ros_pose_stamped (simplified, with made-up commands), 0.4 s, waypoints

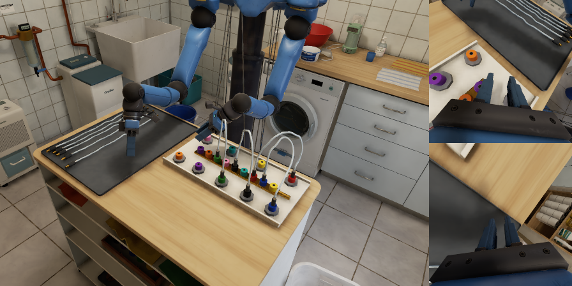R 707 -349 81, 51 7 -86, 77 41 49, 21. L 527 -125 79, 12 -70 -71, -99 -17 0, 32. Base. Camera 1554 90 820, -79 -12 -60, -18 98 5
right_pose: {position: {x: 0.7068, y: -0.3489, z: 0.0809}, orientation: {x: 0.516, y: 0.814, z: 0.170, w: 0.204}}
right_gripper: {position: 0.0206}
left_pose: {position: {x: 0.5270, y: -0.1249, z: 0.0787}, orientation: {x: 0.706, y: -0.596, z: 0.292, w: 0.247}}
left_gripper: {position: 0.0319}
base: {forward: 0.0000, left: 0.0000, turn_left: 0.000}

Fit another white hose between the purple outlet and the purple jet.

right_pose: {position: {x: 0.7171, y: -0.4607, z: 0.0920}, orientation: {x: 0.356, y: 0.879, z: 0.054, w: 0.312}}
left_pose: {position: {x: 0.5197, y: -0.1783, z: 0.0792}, orientation: {x: 0.662, y: -0.643, z: 0.276, w: 0.268}}
left_gripper: {position: 0.0436}
base: {forward: 0.0000, left: 0.0001, turn_left: 0.000}
